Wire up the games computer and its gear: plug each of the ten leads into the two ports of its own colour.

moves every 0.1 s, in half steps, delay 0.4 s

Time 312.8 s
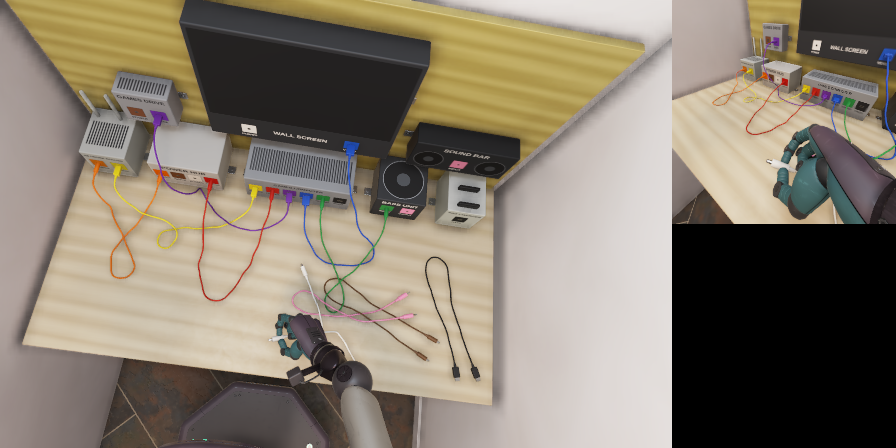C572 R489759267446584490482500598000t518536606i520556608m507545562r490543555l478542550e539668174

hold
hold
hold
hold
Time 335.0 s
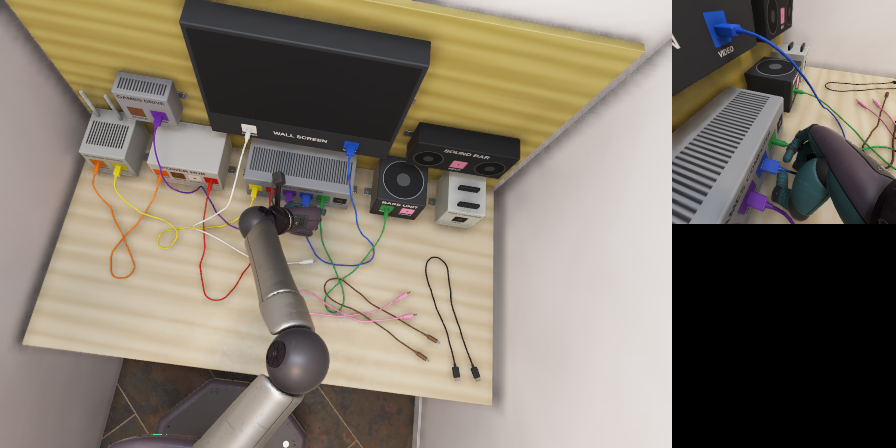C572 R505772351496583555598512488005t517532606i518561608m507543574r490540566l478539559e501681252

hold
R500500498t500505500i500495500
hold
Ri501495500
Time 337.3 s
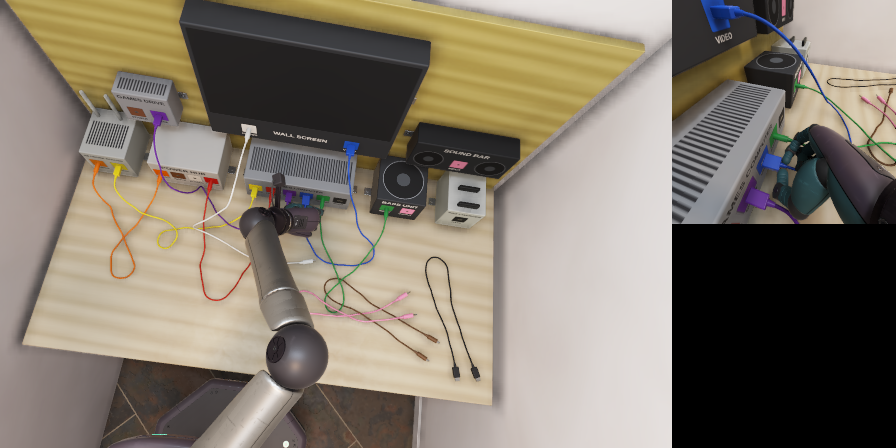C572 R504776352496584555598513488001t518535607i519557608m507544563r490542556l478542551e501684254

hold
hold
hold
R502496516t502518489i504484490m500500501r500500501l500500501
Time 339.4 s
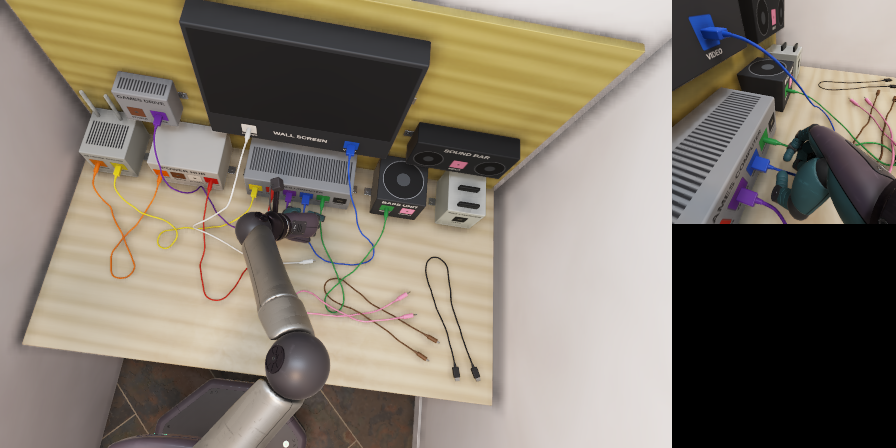C572 R504770345498583556598513484005t518532606i518563609m506544574r490540566l479539560e501677249

R489504460497550495500
R491508469497550497500
R492508475497550497500
R492508475497550497500
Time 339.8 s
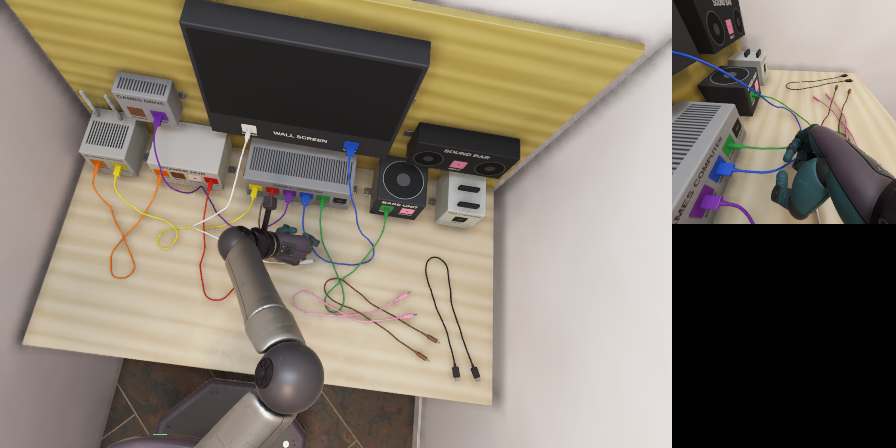C572 R502766330512583554592511463005t518532606i518562608m506544574r490540566l479539560e498669246

R493508477495550497500
R493508477495550497500
R495510477495550497500
R493512479495550497500
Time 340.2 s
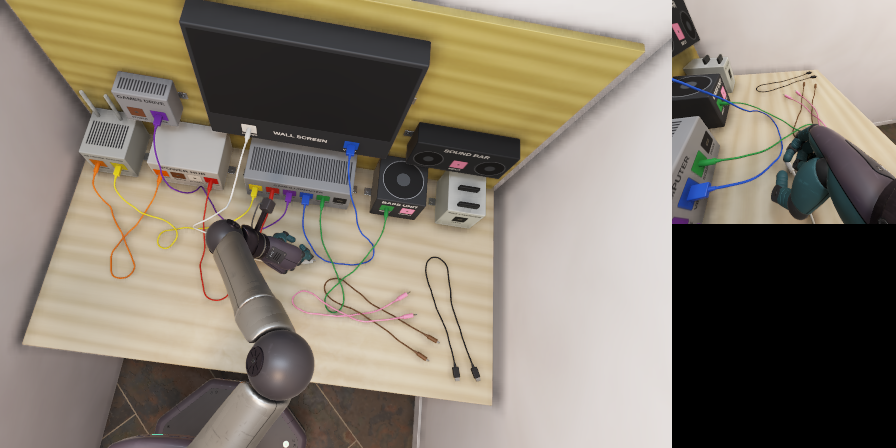C572 R501767324528583547579508439005t518532606i518562608m506544574r490540566l479539560e494672251

R496520481495550497500
R494526483495548497500
R496538484495544497500
R497546488497540497500
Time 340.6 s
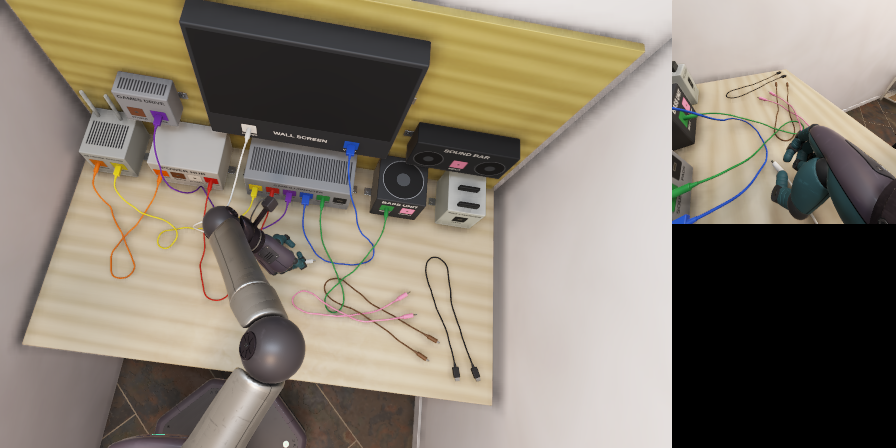C572 R500768320541584536559505420005t518532606i518562608m506544574r490540566l479539560e491677256

R498548492498532498500
R499544496498522498500
R500530498500512500500
R502514498500506500500
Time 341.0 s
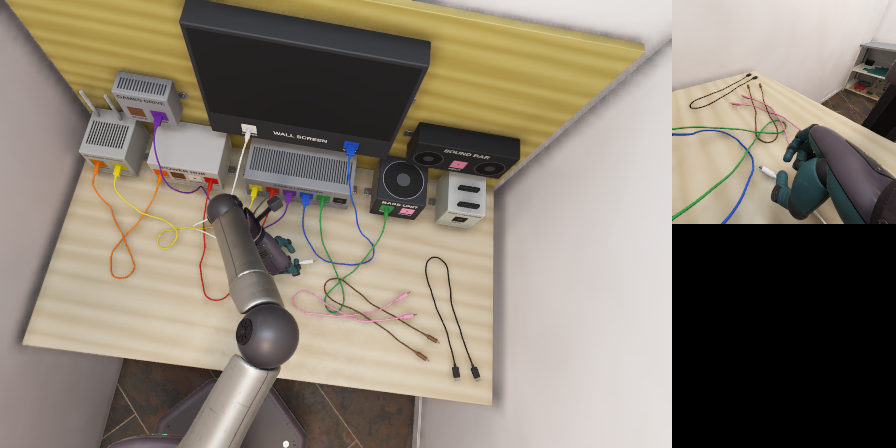C572 R500772317550584521536502407005t518532606i518562608m506544574r490540566l479539560e489685262

hold
hold
hold
R500500500
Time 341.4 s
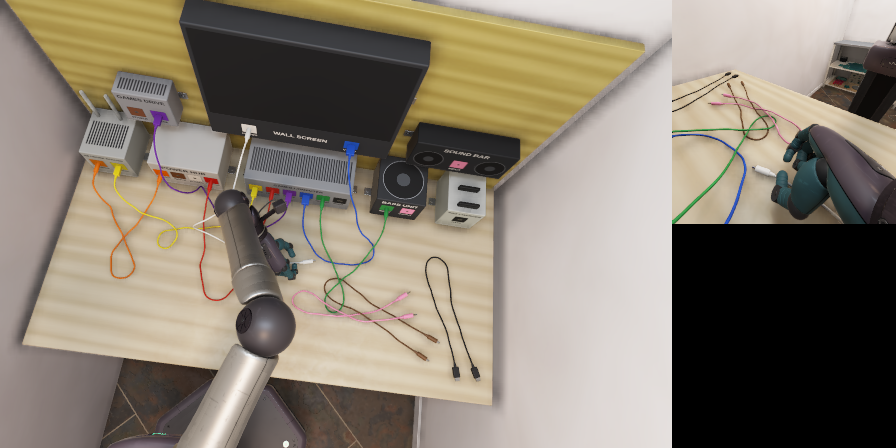C572 R500780316554584512522500402005t518532606i518562608m506544574r490540566l479539560e488693266

hold
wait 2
R513506501
R526516504
R538526506500502500500
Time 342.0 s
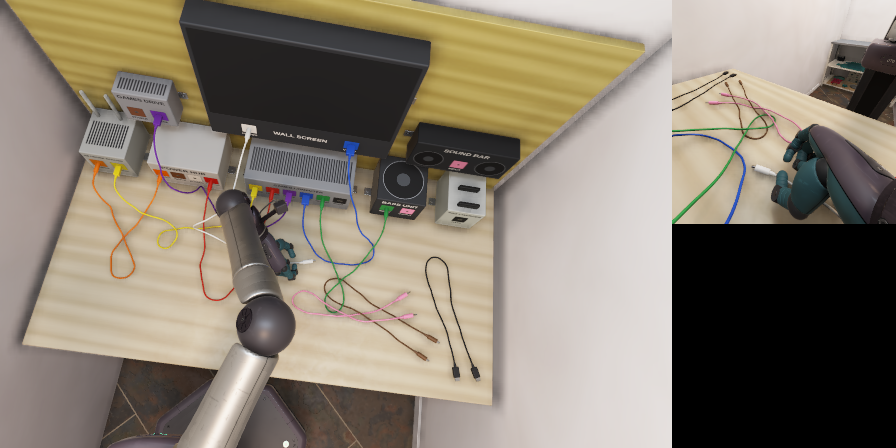C572 R500780316554584512521500402005t518532606i518562608m506544574r490540566l479539560e488693266

R543532507
R534532505
R524528505
R513526501
R508522500
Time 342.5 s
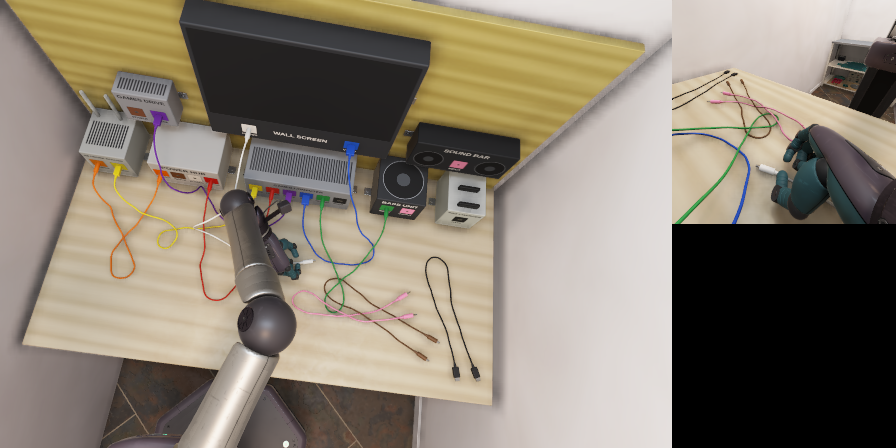C572 R503782317554584511520500402005t518532606i518562608m506544574r490540566l479539560e488695266

R504516499
hold
hold
R500500498t500504500i501495500
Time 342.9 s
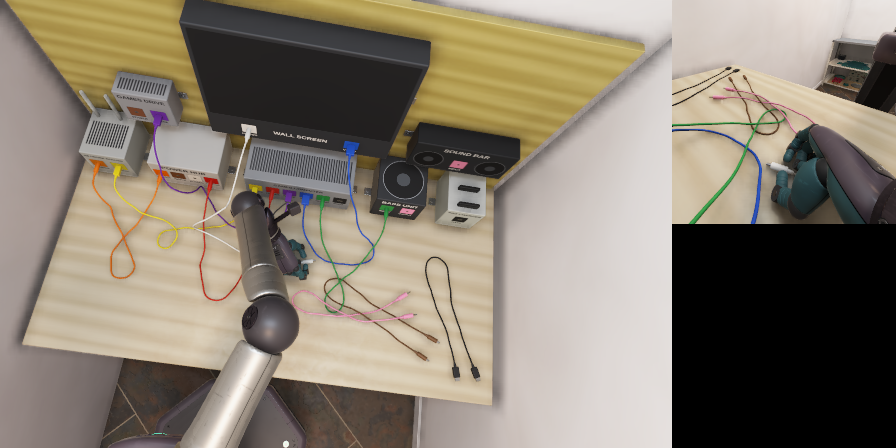C572 R507787318554584511520500402005t518532606i518562608m506544574r490540566l479539560e489699267

hold
R502502498i501495500
Rt500498500i500499500
Rt500505496i501493496m500500499r500500498l500500499
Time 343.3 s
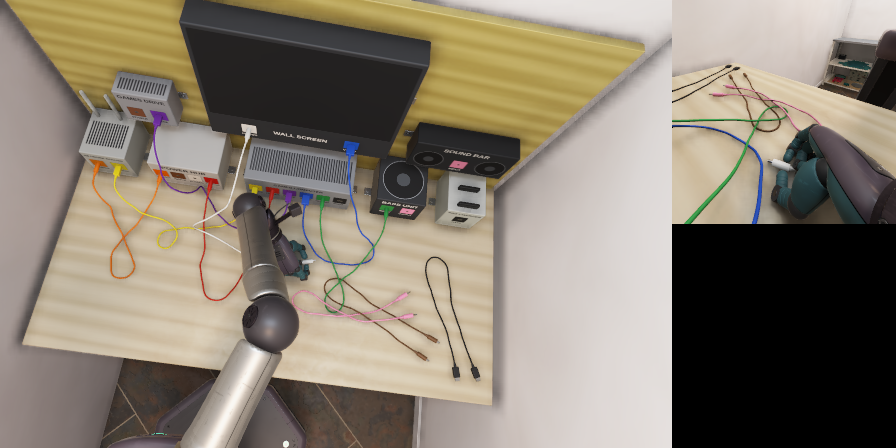C572 R508789318554584511520500402005t518532606i518562608m506544574r490540566l479539560e489701267

Rt501513492i502487492m500500497r500500497l500500497
Rt502518489i503484489l501500497
R500502500500500500500i502484489m500500497r500500497l501501497
Rt502517490m500500497r500500497
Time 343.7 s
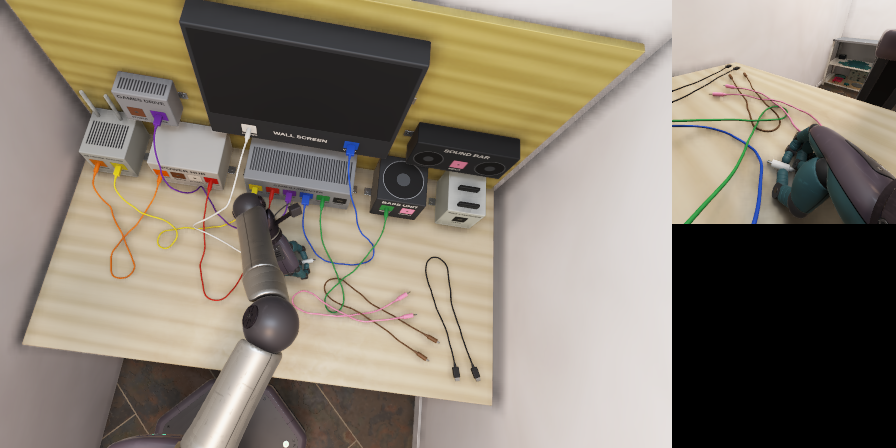C572 R508789318554584511520500402001t518535607i519558608m506544574r490540566l479539560e490701267

Rm500500497l501500498
Rm500500497r500500497l500500498
Rm500500497l500500498
hold
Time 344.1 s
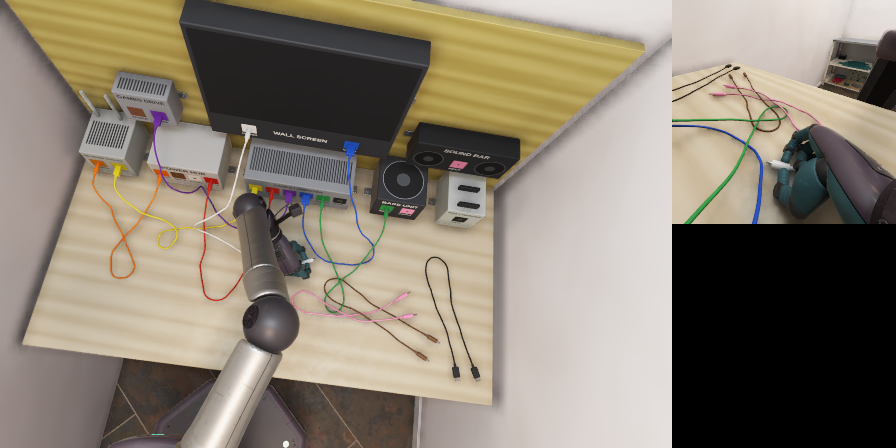C572 R508790318553584511520500402000t518536605i520556607m506544571r490540563l479539557e490701267

Rm500500497r500501497l500501498
hold
hold
Rm500501498r500501498l500501499
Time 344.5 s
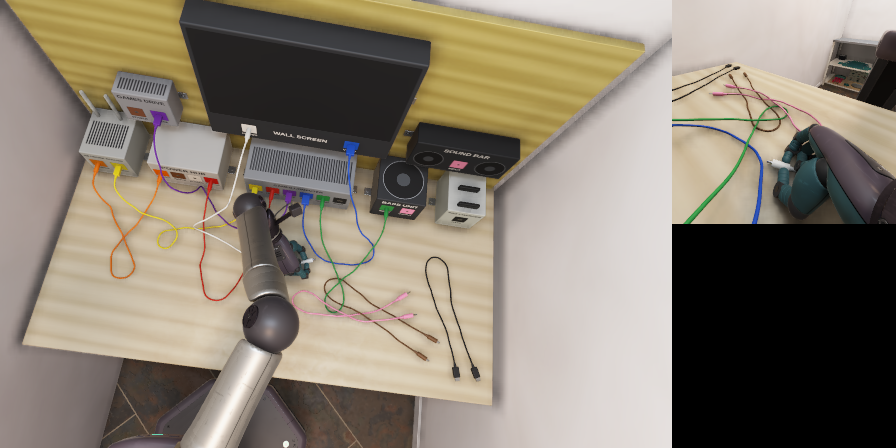C572 R508790318553584511520500402000t518536605i519556607m506544566r490540560l479540554e490701267

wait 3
R502488498
R502474498
R502454498500498500500
R500436498498494500500t502513493i502487492r500502499l500500499
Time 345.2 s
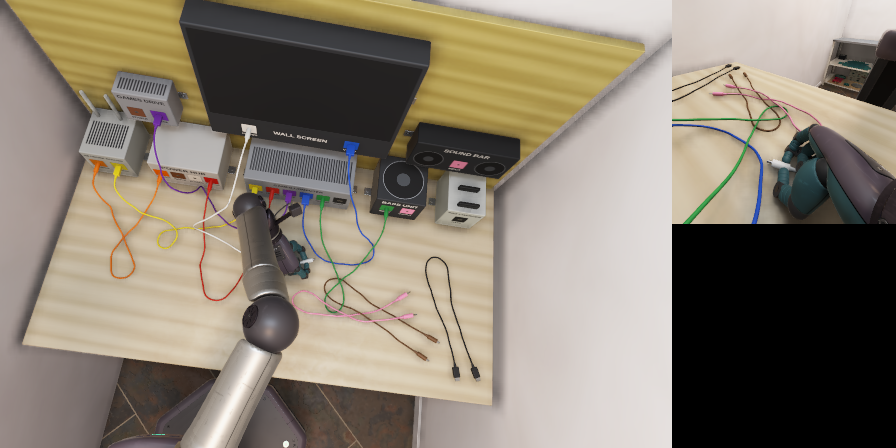C572 R508790318553584511520500402000t518536605i519556607m506545562r490542556l478542551e489701267

R495414497498486500500t501508496i501491496m500501499r500501499
R489394496496480501500t501507496i501492496r500501499
R470382493496472501500
R446384490494466501500m500500501
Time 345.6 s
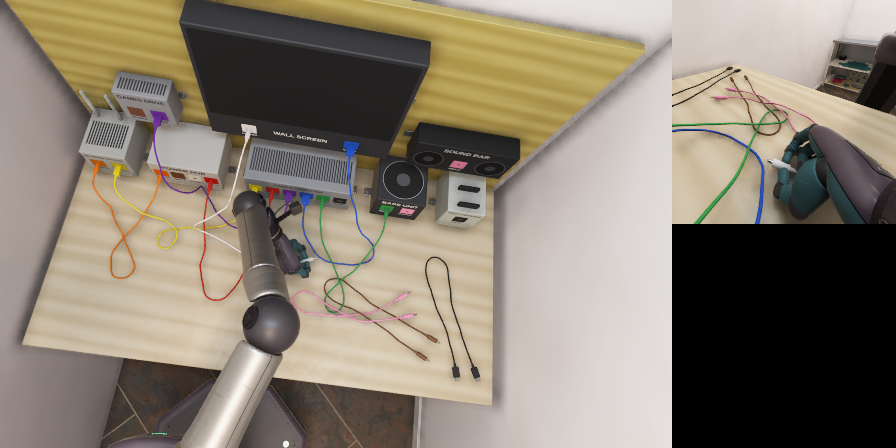C572 R508786318553584511520500402000t518536605i519556607m506545562r490542556l478542551e490699267

R415402487494460501500
R388424485492458502500e448422479
R367448485492456502500e436438490
R356466488492454500500t501509495i502491494r500500501
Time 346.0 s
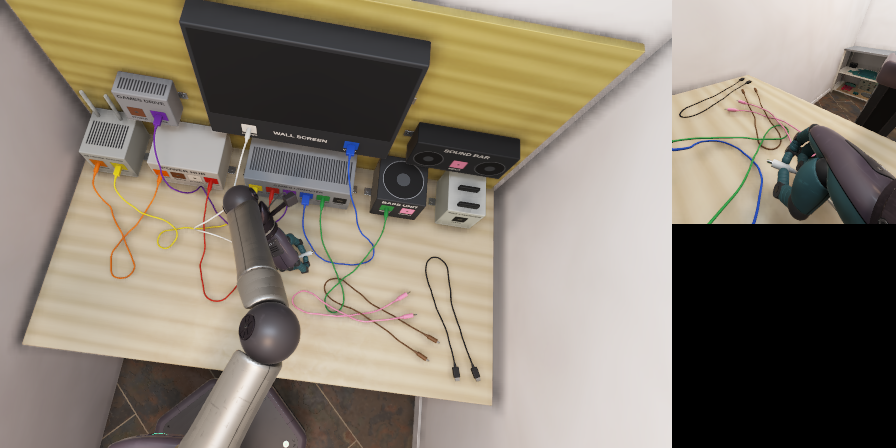C572 R505769318551584516532499405000t518536606i519556608m506546562r490543555l478542550e490687263

R353482495492452500500t501508496i502492495
R355492502492450500500
R361502511492450500500i500492496
R369510520491450498500
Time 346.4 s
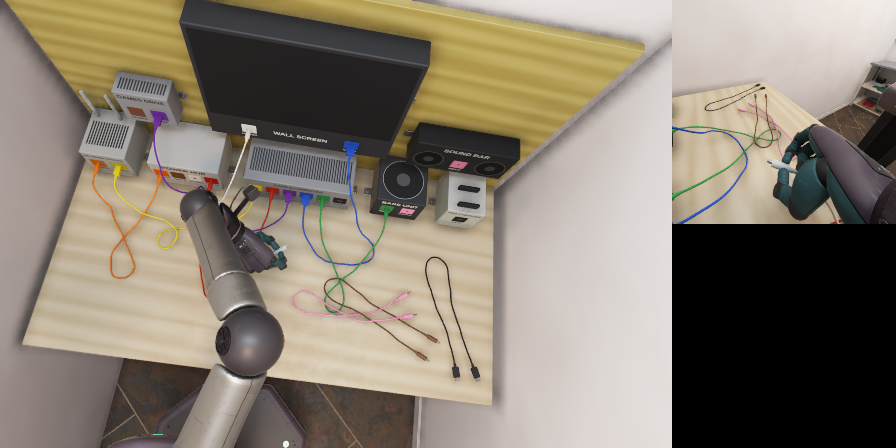C572 R488757316546586524553495415000t518536606i519556608m506546563r490543555l478542550e483674258

R378520530491450498500
R384528539491448498500
R389536544491448498500
R394540547493448495500
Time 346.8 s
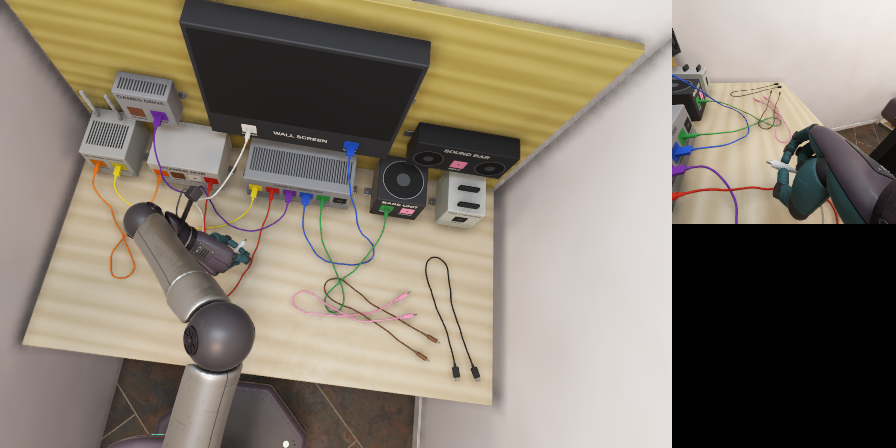C572 R464756317539587531574491433000t518536606i519556608m506546563r490543556l478542550e472671260

R397542550493450495500
R401542553495452495500
R417542558495458497500t501509495i502491494
R439544563497466497500t501511494i502489493l501500501
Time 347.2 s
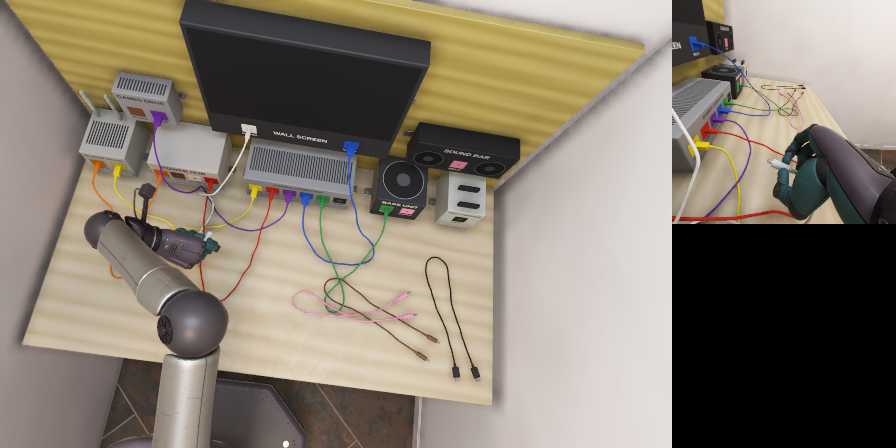C572 R445761324530588537589487457000t518536606i519556608m506546563r490543556l478542550e462674265

R467542569500478498500t501513493i502488492
R488540573t501515492i501486491
R504530571t503517490i499485490
R511520565t504517489i500485490
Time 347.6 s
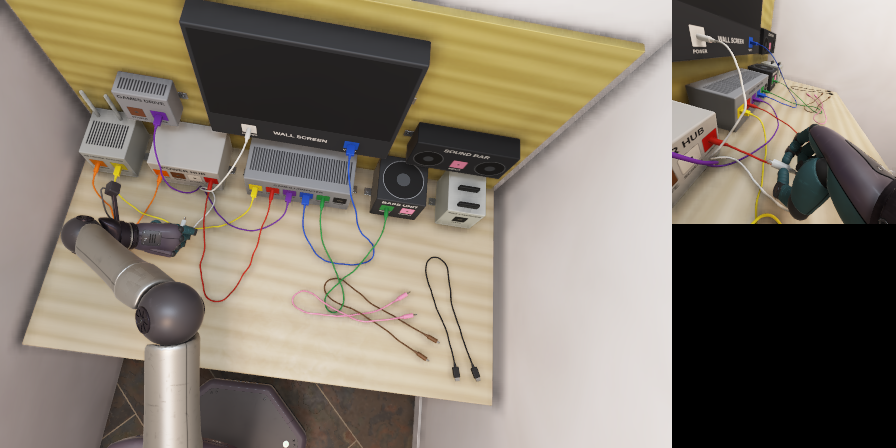C572 R429768333523589540597484481000t518536606i519556608m506546563r490543556l478542550e451682269

R514508560t504516491i502486491
R517502556t503511493i502489493r499500499l500500499
R523498546t501507496i501493496m500500499
R525498535
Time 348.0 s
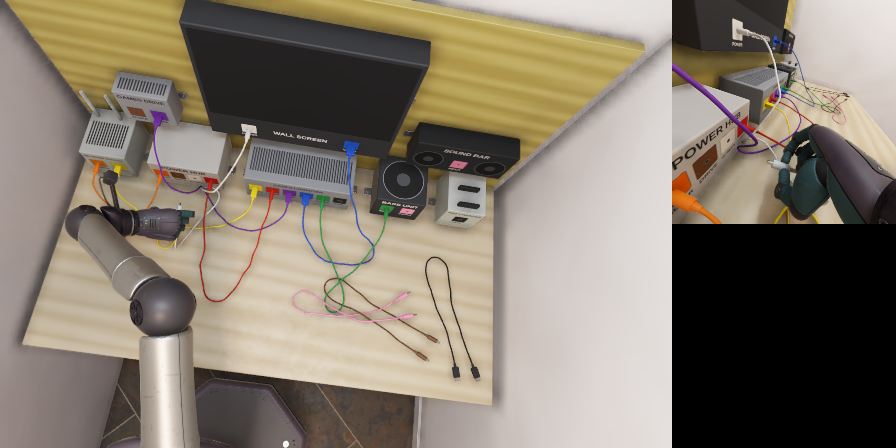C572 R427774344521589541598483488000t516536606i519556608m506546563r490543556l478542551e446690272

R521498520
R512498509
hold
hold
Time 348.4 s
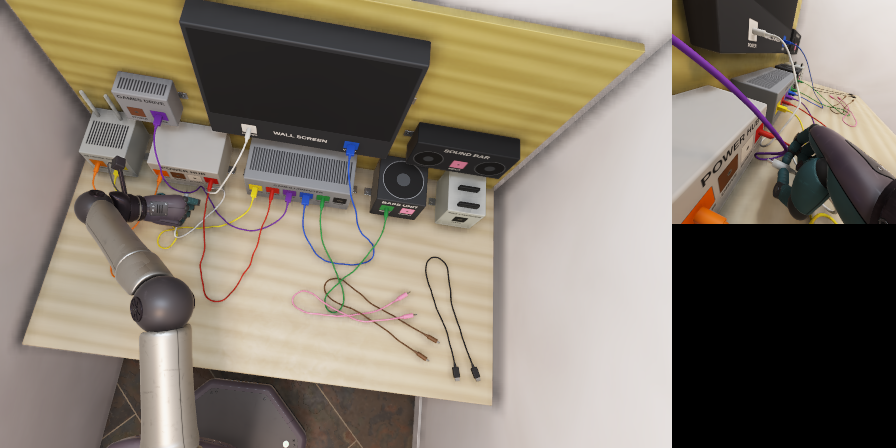C572 R429775353521589541598483488000t518536606i519556608m506546562r489543556l478542550e444696274

hold
hold
hold
hold
hold
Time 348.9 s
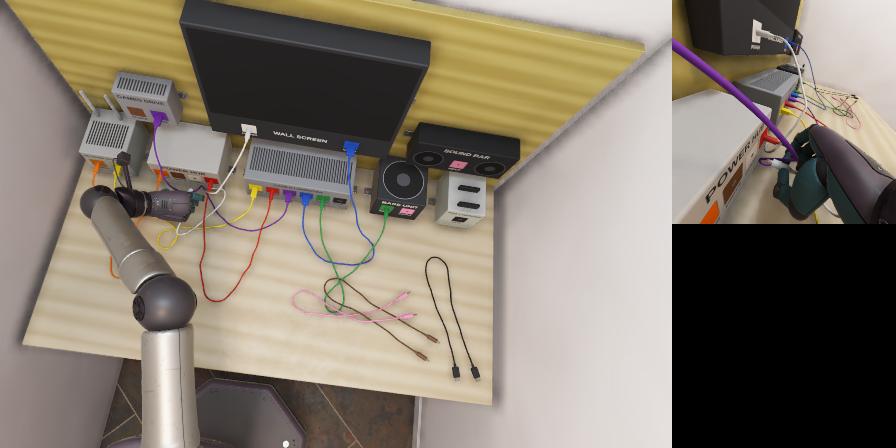C572 R431775356521588542598483488000t518536606i519556608m506545562r489543556l478542550e445697274

hold
R505502511498500500500
R507504523496500501500
R507504531
R507502529t501508497i502492496m500500501l500500501
R504500519
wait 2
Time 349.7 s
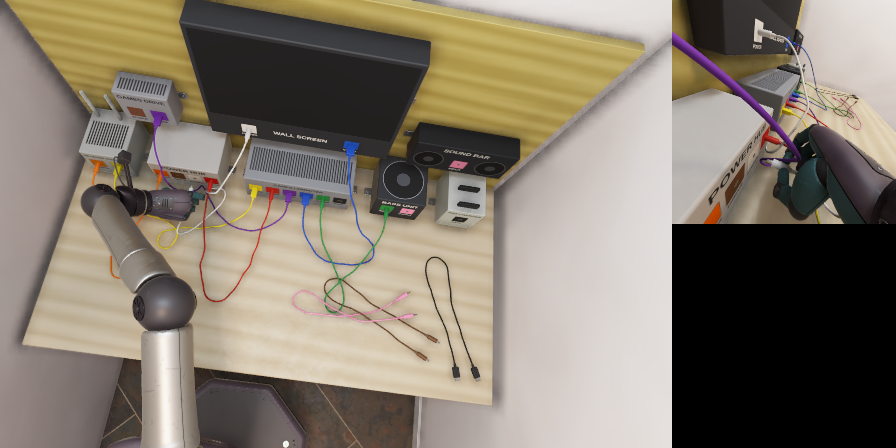C572 R431776357521589541598483488000t518536606i519556608m506545562r489543556l478542550e444698275

hold
R502498498
hold
hold
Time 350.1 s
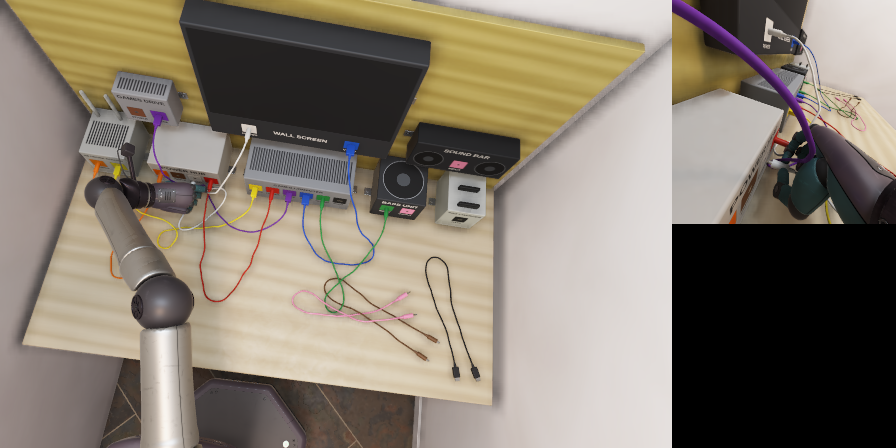C572 R432776361520589540598483489000t518536606i520556608m506546563r489543556l477542551e442702275

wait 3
R502498498500504500500
R502498498500506498500
R502498498500508498500
R502498500500508498500
R502498500500508500500
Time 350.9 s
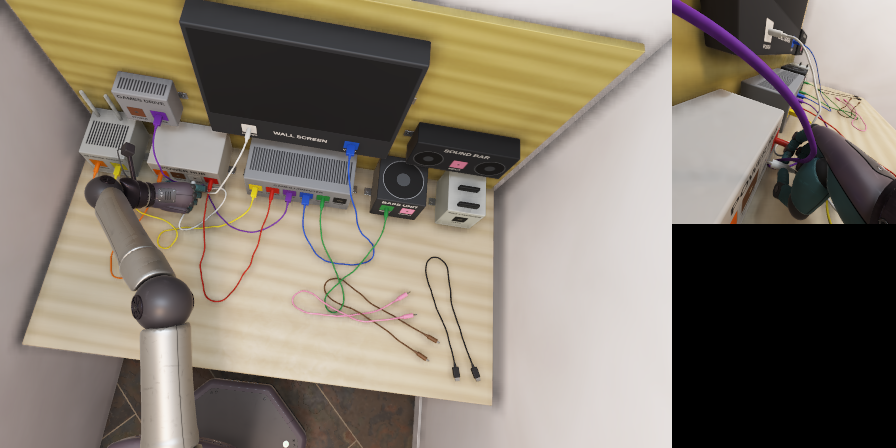C572 R432776361520589540598483489000t518536606i520556608m506546563r489543556l477542551e442702275

R502498500500508500500
R503498503
R502498508
R502496510502502500500
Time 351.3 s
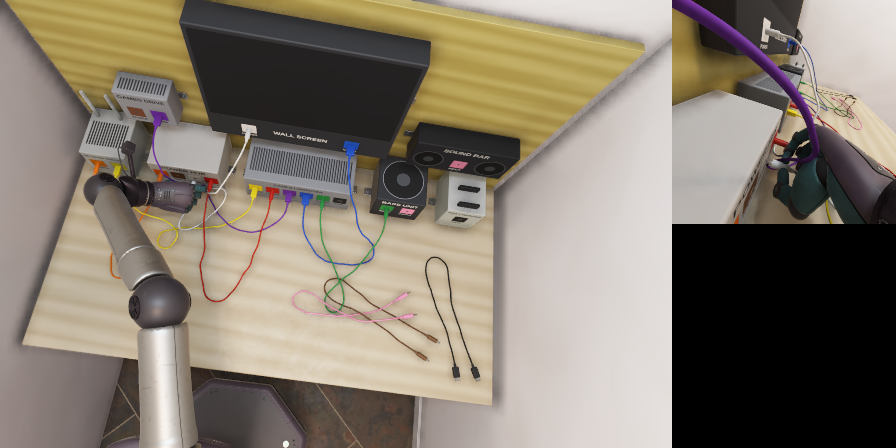C572 R432776361523589539597482485000t518536606i520556608m506546563r489543556l477542551e441704275

R502492508504500499500
Rt501510495i500490494
Rt502512494i501489493
Rt503513493i503487492
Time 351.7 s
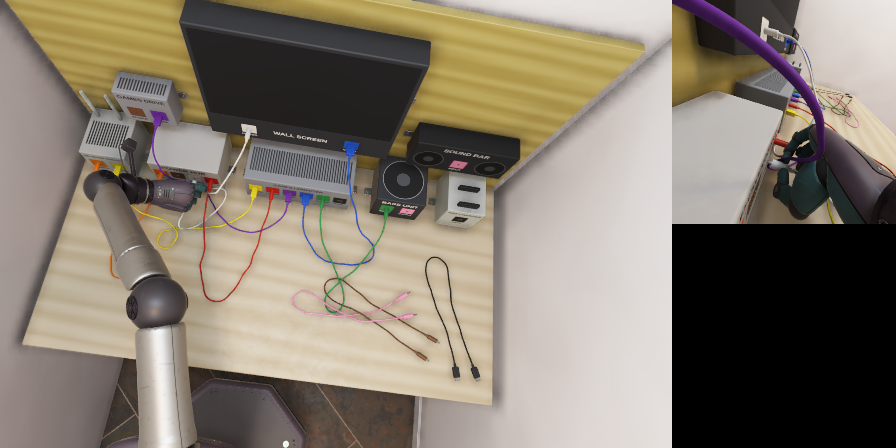C572 R432776362524589538597482482000t517536606i520556608m506546563r489543556l477542551e439706276

Rt503515492i503486491
Rt503517490i503484490
Rt503519489i504483488
Ri504482488
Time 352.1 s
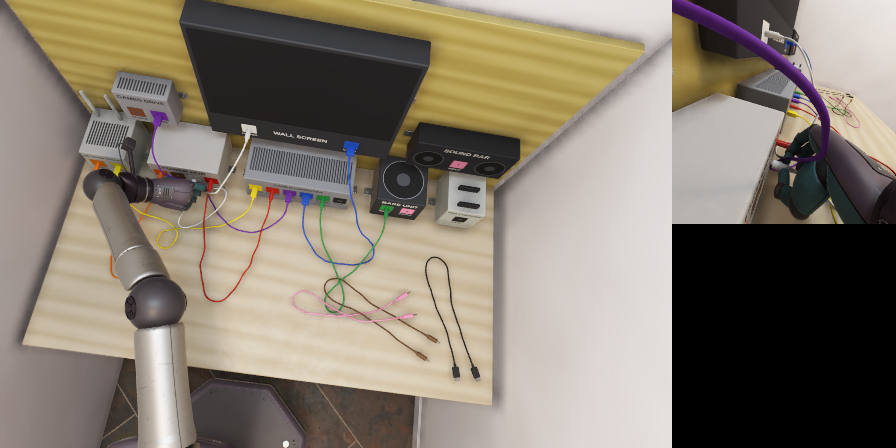C572 R432776363524589539597482481000t516536606i519556608m506546563r489543556l477542551e438706276

hold
R504496501
R505496505
R506496509500498500500
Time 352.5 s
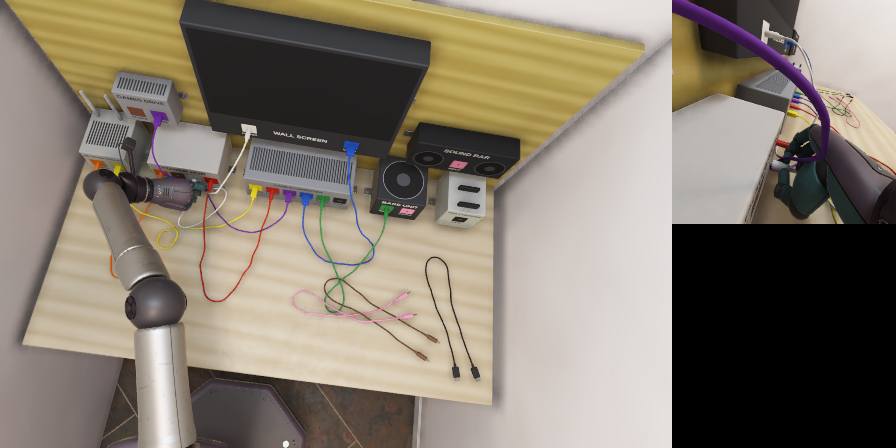C572 R432776363524589539597482482000t516536606i519556608m506546563r489543556l477542551e438706276

R507498513
R507498513
R507498513498498500500
R507498511
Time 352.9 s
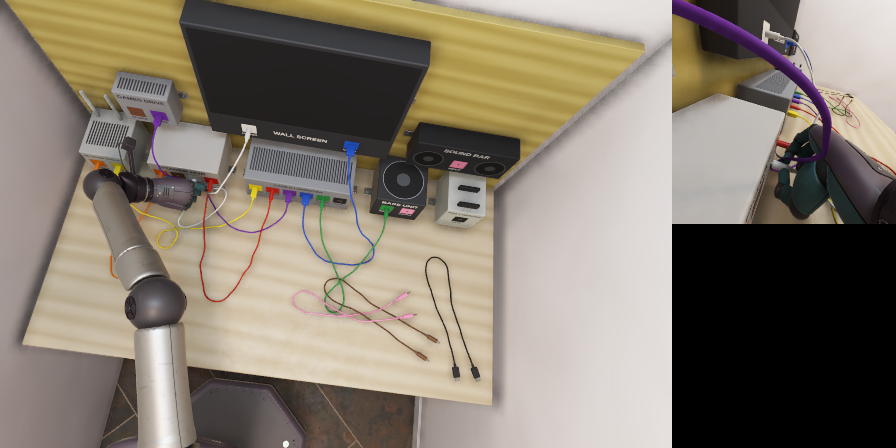C572 R432776363524589539597482482000t516536606i519556608m506546563r489543556l477542551e438706276

hold
hold
hold
R505498505
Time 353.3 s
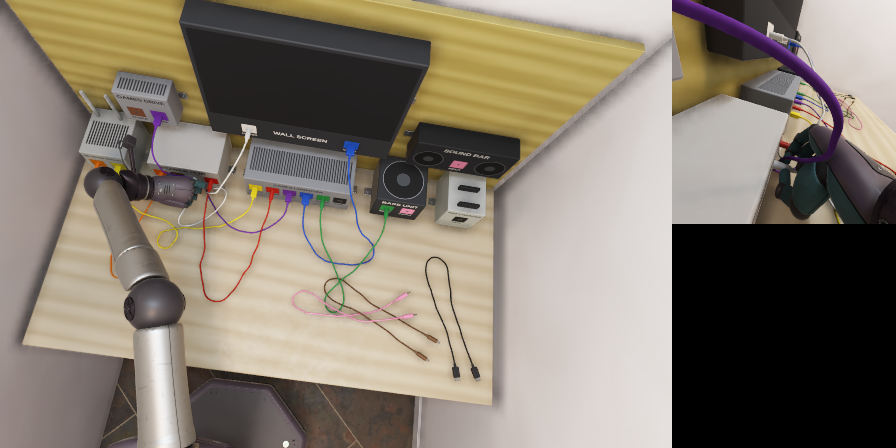C572 R432776364524589539597481483000t515537606i518556608m506546563r489543556l477542551e437708276

R503498503t505513492i503487491m500500502r500499502l501500501
R502498502t504503498i501498497m500498507r501498506l501499503
Rt503496501i499506499m500499507r501497507l501497506
R504496499t502495501i499507500m500499508r500498507l501498507
Rt502494502i499506501m500500505
Rt501496501m500499504r500500502
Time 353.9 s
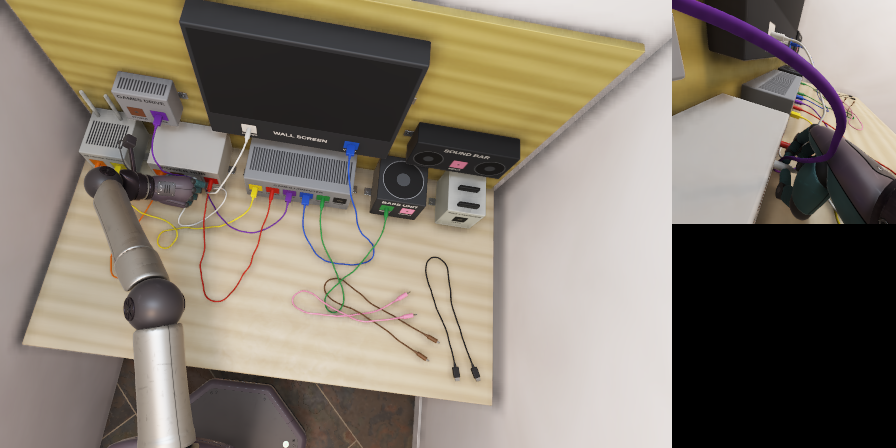C572 R432776364524589539597482483000t515536606i519556608m506545564r489542557l478542551e437708276

R499496494t500499500i500501500m500500502r500500502l500500501
R497488488i500499500
R494476483
R493466471t500501500
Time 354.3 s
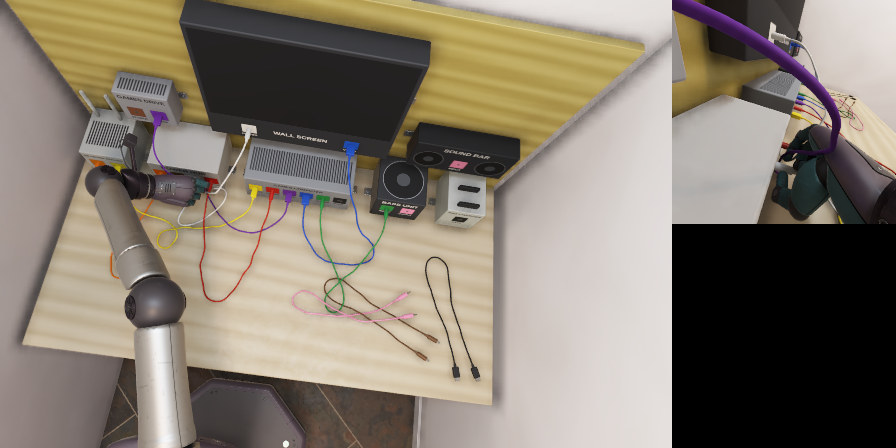C572 R433775365524589539597482483007t517531607i518563608m506544573r490540565l479539559e438708276

R493462461
R492460438
R492458422
R490456404
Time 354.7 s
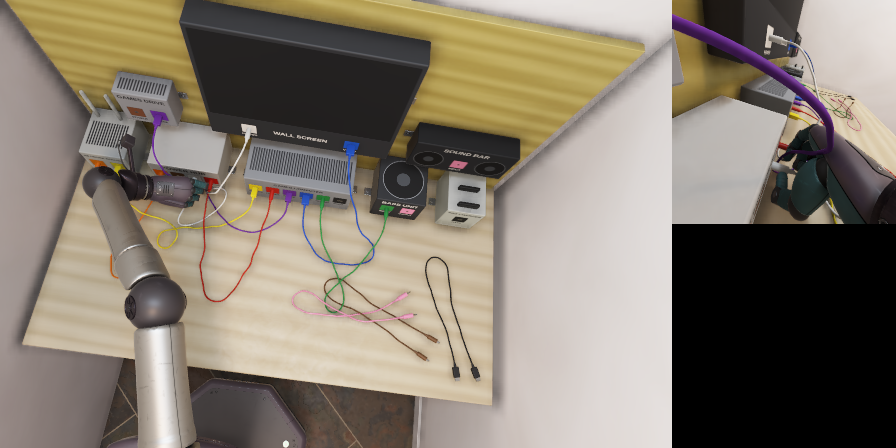C572 R432774363524589539597482483007t517531607i518563608m506543574r490540566l478539559e438706276

R490458395
R490464395
R491470406
R493478424
